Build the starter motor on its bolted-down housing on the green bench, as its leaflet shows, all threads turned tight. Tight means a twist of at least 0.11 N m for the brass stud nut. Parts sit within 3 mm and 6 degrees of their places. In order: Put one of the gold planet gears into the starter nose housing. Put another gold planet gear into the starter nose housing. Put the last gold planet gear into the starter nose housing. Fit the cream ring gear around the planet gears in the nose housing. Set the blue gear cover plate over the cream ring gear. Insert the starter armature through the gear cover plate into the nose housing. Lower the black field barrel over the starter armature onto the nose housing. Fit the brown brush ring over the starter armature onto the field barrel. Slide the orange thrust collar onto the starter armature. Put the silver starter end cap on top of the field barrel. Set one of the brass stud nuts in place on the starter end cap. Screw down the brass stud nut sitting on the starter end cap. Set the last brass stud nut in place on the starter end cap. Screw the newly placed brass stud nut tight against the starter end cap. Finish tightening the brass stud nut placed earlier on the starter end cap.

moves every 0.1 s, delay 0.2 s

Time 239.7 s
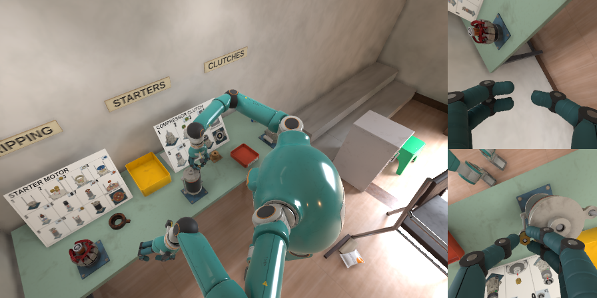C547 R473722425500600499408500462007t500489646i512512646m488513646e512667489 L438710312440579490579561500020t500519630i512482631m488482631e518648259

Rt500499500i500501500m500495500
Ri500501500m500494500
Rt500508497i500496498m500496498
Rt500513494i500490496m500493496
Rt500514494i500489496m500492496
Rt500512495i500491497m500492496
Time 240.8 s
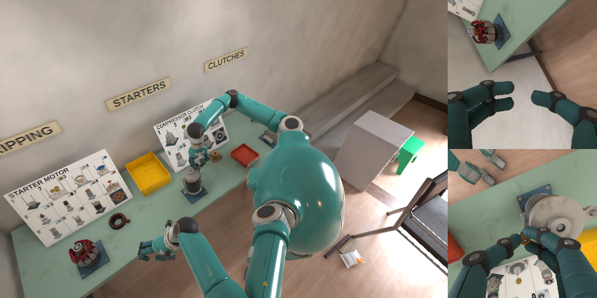C547 R473722425501600499407500463002t500491645i512509646m488510646e512667489 L438710312440579490579561500020t500519630i512482631m488482631e518648259

R500499499501551500500
R499499499500553500500t500513494i500491496m500490496
R499500499500553501500t500514493i500489495m500489495
R499499499500553501500t500516492i500488495m500488495e501492499
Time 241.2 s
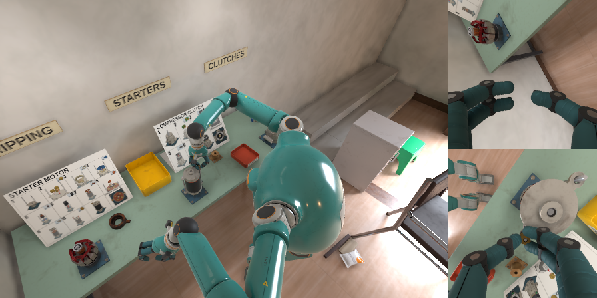C547 R473722425501600499409501541001t500491645i512509646m488510646e512665488 L438710312440579490579561500020t500519630i512482631m488482631e518648259

R499499499500553500500
R499499500500554500500
R499499500500554500500i500489495
R499499500500553500500
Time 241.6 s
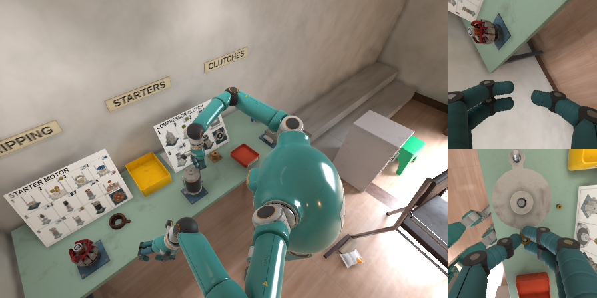C547 R472722424500600499457501590001t500491645i512508646m488510646e512663488 L438710312440579490579561500020t500519630i512482631m488482631e518648259

R499499501500553500500e501492499
R499499501500553500500
R499499501500553500500
R500499501500553500500
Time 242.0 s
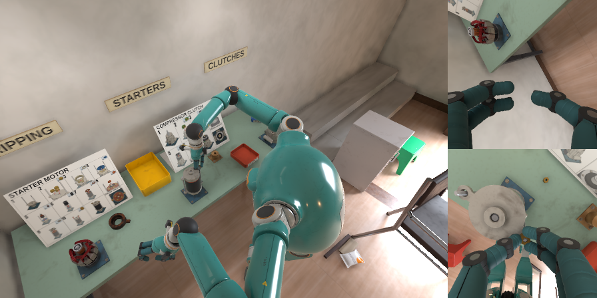C547 R472723424500600499535501594001t500491645i512508646m488509646e512660487 L438710312440579490580561500020t500519630i512482631m488482631e518648259

R500499501500553500500e502491499
R500499501500554500500
R501499501500554500500
R501499501500553500500
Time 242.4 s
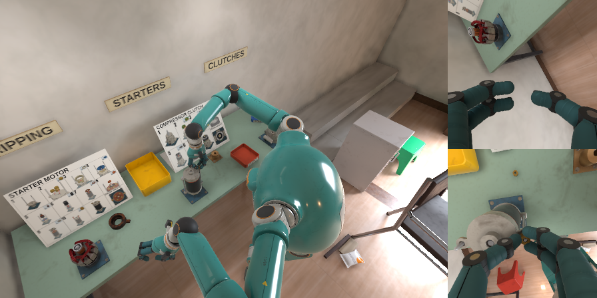C547 R471723425500600499596500529001t500491645i512508646m488509646e513657486 L438710312440579490579561500020t500519630i512482631m488482631e518648259

R501499501500553500500
R501499501500553500500e503489499
R502499501500553500500
R502499500500553500500
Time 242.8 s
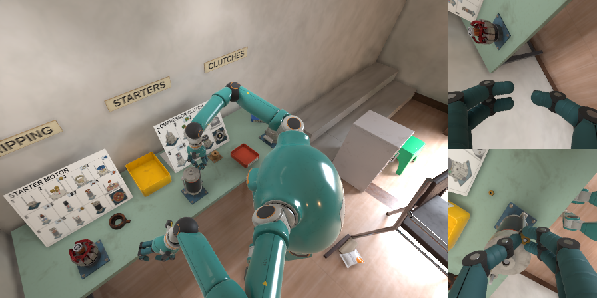C547 R471723426500600499587499451001t500491645i512508646m488509646e514654486 L438710312440579490580561500020t500519630i512482631m488482631e518648259

R502499500500553500500
R502499500500553500500
R502498499500553501500
R502498499500551501500e503488497
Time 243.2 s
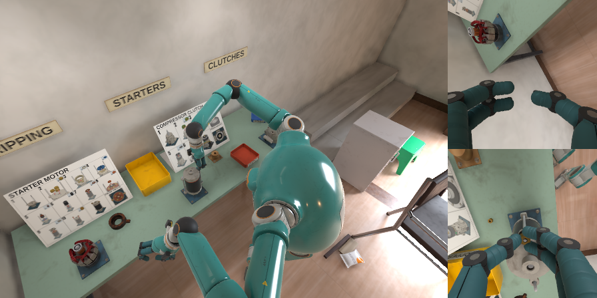C547 R472723426501600500535499406001t500491645i512508646m488509646e515651486 L438710312440579490580561500020t500519630i512482631m488482631e518648259

R501498499499533500500
R500498499499512500500
hold
hold
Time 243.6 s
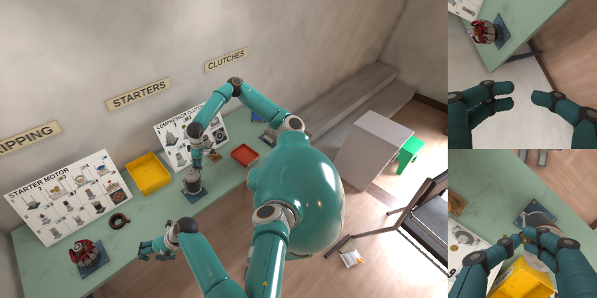C547 R472723426500600499486499401001t500491645i512508646m488509646e515648485 L438710312440579490580561500020t500519630i512482631m488482631e518648259

Rt500509496i500494497m500494497
Rt500501500i500499500m500499500
Rt500499500i500501500m500501500
R500499499500500500500t500498500i500503500m500503500
Rt500497499i500504500m500504500
Rt500496499i500506500m500505500
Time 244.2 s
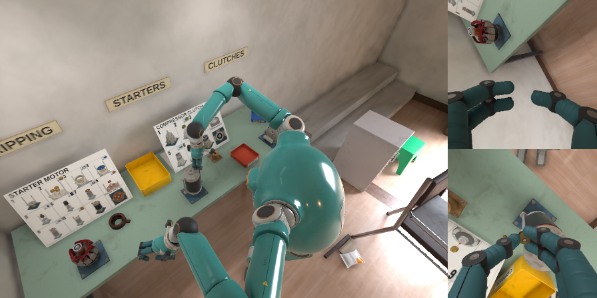C547 R472722426500600499486499401005t500488646i512509646m488511647e516648485 L438710312440579490579561500020t500519630i512482631m488482631e518648259

Rt500495499i500505500m500505500
Rt500497500m500502500
hold
hold
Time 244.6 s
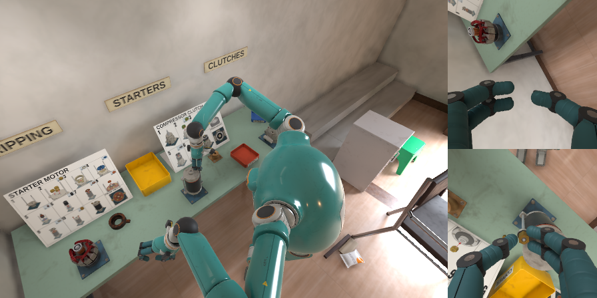C547 R472722426500600499486499401015t500483645i512515646m488516646e515648485 L438710312440579490580561500020t500519630i512482631m488482631e518648259

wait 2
R500499500500496500500
R500498500500489500500
R499497500500477500500
R499499500500461500500
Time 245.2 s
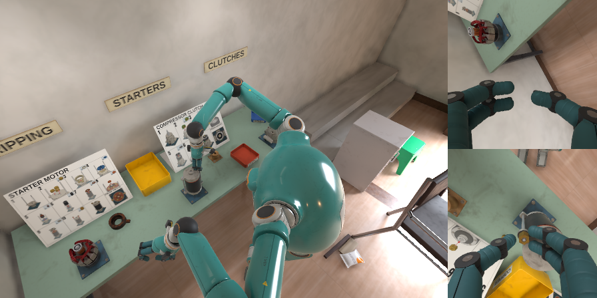C547 R472722426500600499494499400016t500483645i512516646m488516646e515648485 L438710312440579490580561500020t500519630i512482631m488482631e518648259

R499500500501450500500
R498500500500446500500
R499500499500446500500
R499500499500446500500e498506500
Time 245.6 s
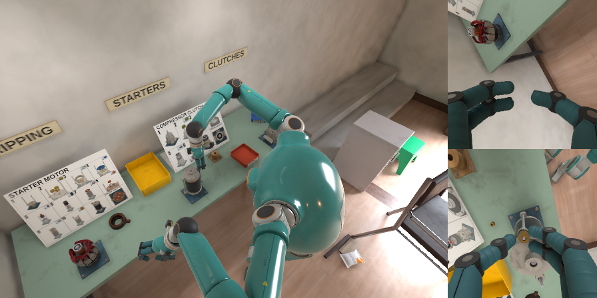C547 R472721426500600499559499419016t500483645i512516646m488516646e515652486 L438710312440579490580561500020t500519630i512482631m488482631e518648259

R500500499501445500500
R500500498500445500500
R500501498500446500500
R500500499500446500500
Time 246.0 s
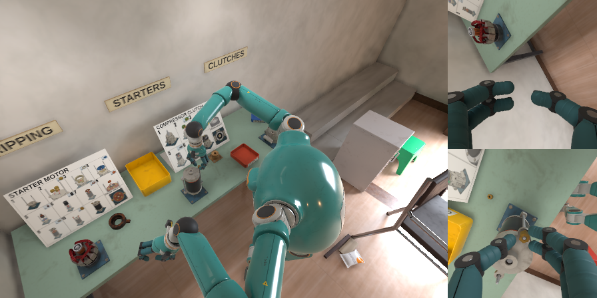C547 R472722425500600499599500489016t500483645i512516646m488516646e514655486 L438710312440579490579561500020t500519630i512482631m488482631e518648259

R501500499500445500500
R501500499500445500500e498504499
R501500499500446500500
R501500499500446500500
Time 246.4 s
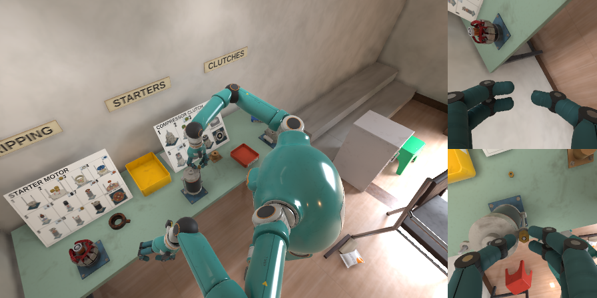C547 R472722425500600499576500565016t500483645i512516646m488516646e513658487 L438710312440579490580561500020t500519630i512482631m488482631e518648259

R501500500500445500500
R501500500500445500500
R501500500500446500500
R502500500500446500500
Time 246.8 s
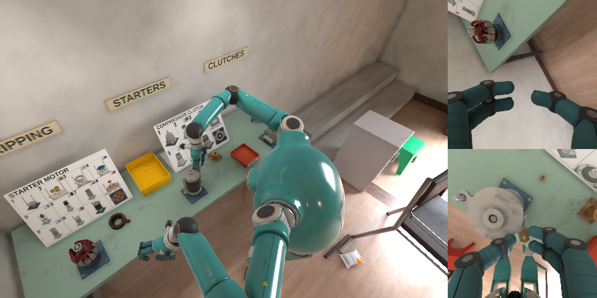C547 R472721424500600499503501600016t500483645i512516646m488516646e512661487 L438710312440579490579561500020t500519630i512482631m488482631e518648259

R502500500500445500500e500502501
R501500501500445500500
R500500502500446500500
R501500502500446500500
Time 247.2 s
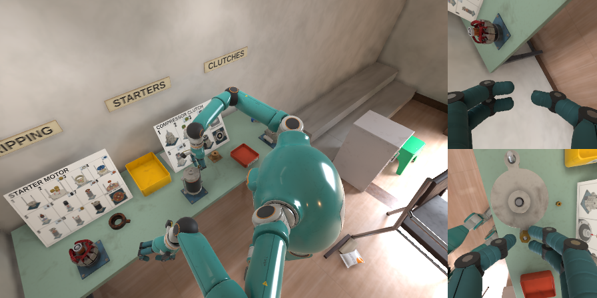C547 R473721424500600499429501570016t500483645i512516646m488516646e512663488 L438710312440579490580561500020t500519630i512482631m488482631e518648259

R501500501500445500500
R500500501500445500500
R500501501500453500500
R500502501500467500500e500501500
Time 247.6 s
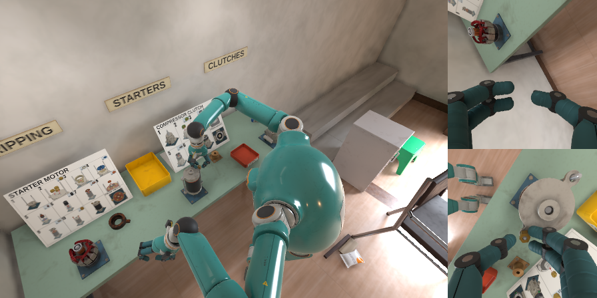C547 R473721425500600499400500495016t500483645i512516646m488516646e512666489 L438710312440579490579561500020t500519630i512482631m488482631e518648259

R500503500500481500500
R500501500500492500500
hold
hold
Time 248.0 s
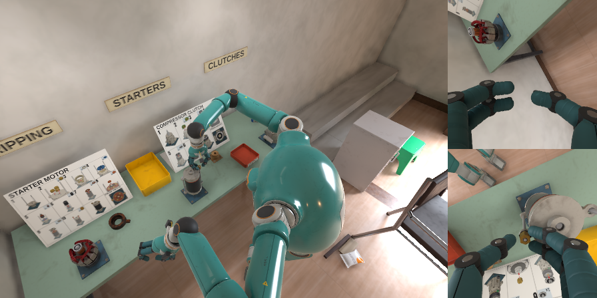C547 R473722425500600499407500462016t500483645i512516646m488516646e512667489 L438710312440579490579561500020t500519630i512482631m488482631e518648259

hold
R499501500500498500500
R499502500500496500500t500504500i500496500m500496500
R500502500500497500500t500505500m500495500
Rt500505500i500496500m500495500
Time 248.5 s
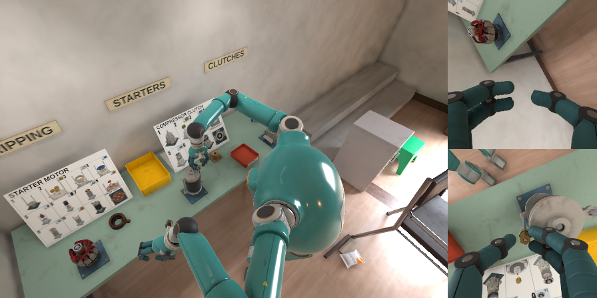C547 R473722425500600499408500460016t500483645i512516646m488516646e512667489 L438710312440579490579561500020t500519630i512482631m488482631e518648259

Rt500505500i500495500m500495500
Rt500505500m500499500
Rt500500499i500495500m500501500
Rt500499500i500494500
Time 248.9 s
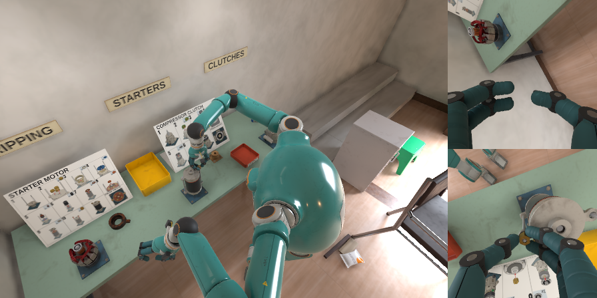C547 R473723425500600499409500459006t500488646i512511647m488511647e512667489 L438710312440579490579561500020t500519630i512482631m488482631e518648259

hold
Rt500505498i500497498m500496498
Rt500511496i500493496m500491497
Rt500513494i500491495m500489496
Rt500512495m500491497
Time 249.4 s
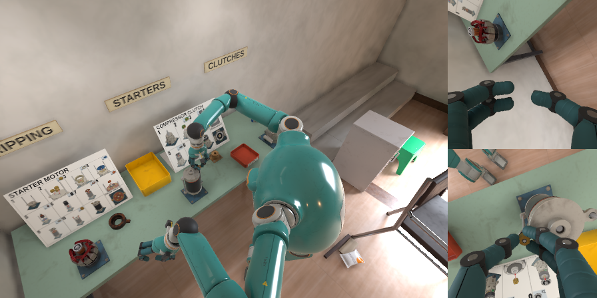C547 R473723425500600499409500459003t500489645i512509647m488511646e512667489 L438710312440579490580561500020t500519630i512482631m488482631e518648259

Ri500490496
hold
R500499500500503500500
R500499500500522500500
R500499499500542500500
R500499499500551500500
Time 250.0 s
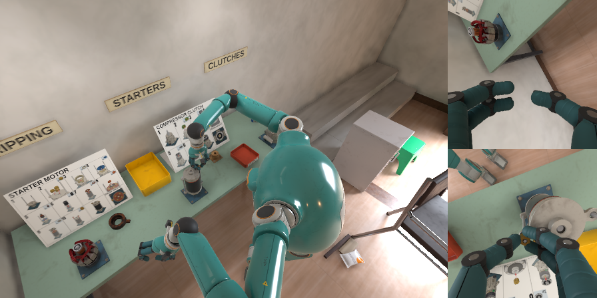C547 R473723425500600499407500464002t500490645i512508647m488510646e512667489 L438710312440579490579561500020t500519630i512482631m488482631e518648259

R499499499500553500500t500512494m500491496e500493498
R499499499500554500500t500514494i500489495m500490496
R499499499500554500500t500515492i500488494m500489495
R499499499500553500500t500516492m500488495
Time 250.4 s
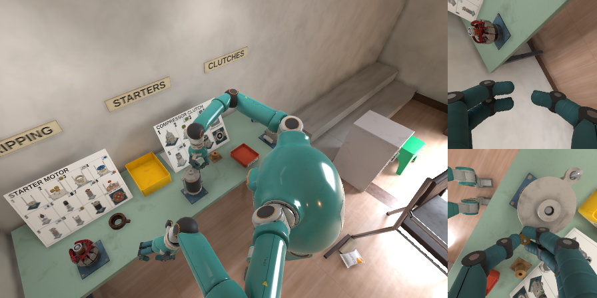C547 R473723425500600499408501539002t500490645i512508647m488510646e512665488 L438710312440579490579561500020t500519630i512482631m488482631e518648259

R499499500500553500500
R499499500500554500500e501491499
R499499500500553500500
R499499500500553500500
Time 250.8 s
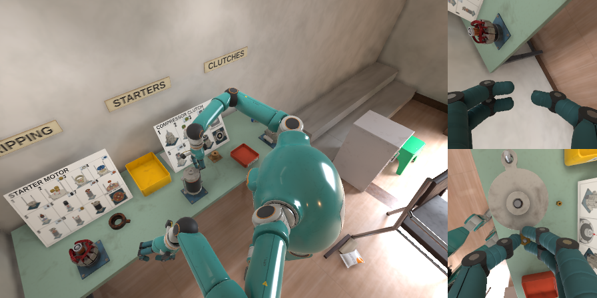C547 R472723424501600499465501594001t500490645i512507646m488509646e512663488 L438710312440579490580561500020t500519630i512482631m488482631e518648259

R499499501500553500500
R499499501500554500500
R500499501500554500500
R500499501500553500500e502490499
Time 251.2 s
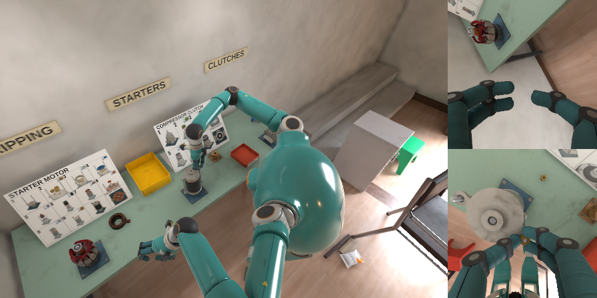C547 R472723424501600499543501590001t500490645i512507646m488509646e512661487 L438710312440579490580561500020t500519630i512482631m488482631e518648259

R500499501500553500500
R500498501500553500500
R500498501500553500500
R501499501500553500500
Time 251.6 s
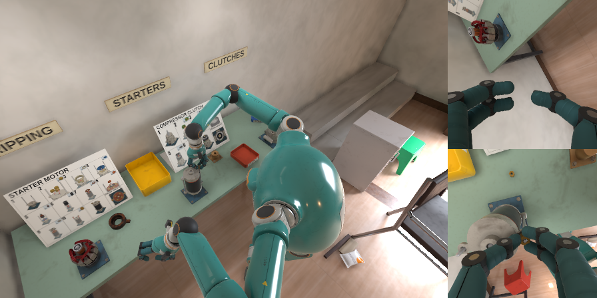C547 R471723425501600499598500521001t500490645i512507646m488509646e513657487 L438710312440579490579561500020t500519630i512482631m488482631e518648259

R501498501500553500500
R501498500500553500500e502490498
R501498500500554500500
R501498500500554500500
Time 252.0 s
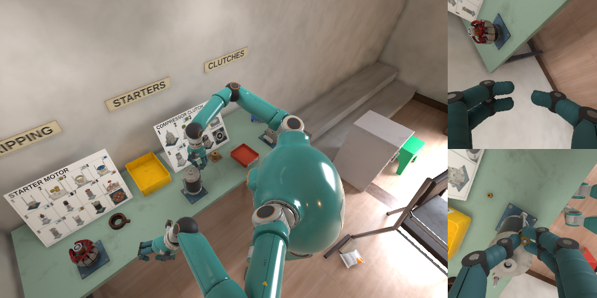C547 R471723426500600499588499453001t500490645i512507646m488509646e514654487 L438710312440579490580561500020t500519630i512482631m488482631e518648259

R501498500500553500500
R501498499500553500500e502488496
R501498499500550500500
R501498499500531500500
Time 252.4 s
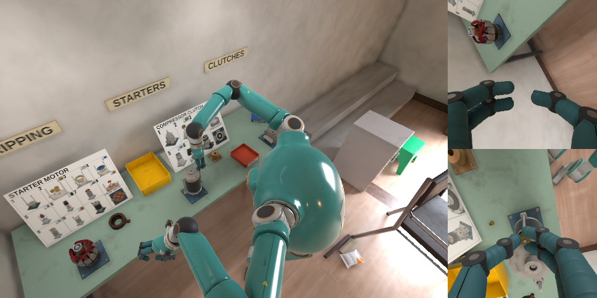C547 R472723426501600499517499401001t500490645i512507646m488509646e515650486 L438710312440579490580561500020t500519630i512482631m488482631e518648259

R500498499500511500500
hold
hold
Rt500512494i500492496m500491496
